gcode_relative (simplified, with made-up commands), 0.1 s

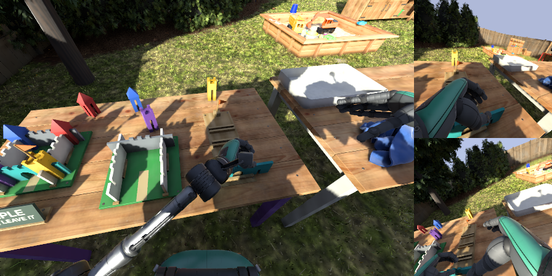R 416 -337 300, 14 81 -57, 98 -18 -1, 96, tips 15 -12 123, 21 106 124, 4 106 125, -13 107 122, -28 104 102. L 419 -140 130, 13 -76 -64, -99 -8 -10, 26, tips 15 -26 124, 22 -67 125, 4 -67 125, -12 -68 122, -28 -70 110. Base. Head 0 41. Camera 147 0 550, 64 0 -77, 0 -100 0

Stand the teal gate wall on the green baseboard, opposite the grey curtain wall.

T2 G91 G1 X0.0 Y-0.3 Z-8.2 A0.0 B0.0 C0.0 S25.5
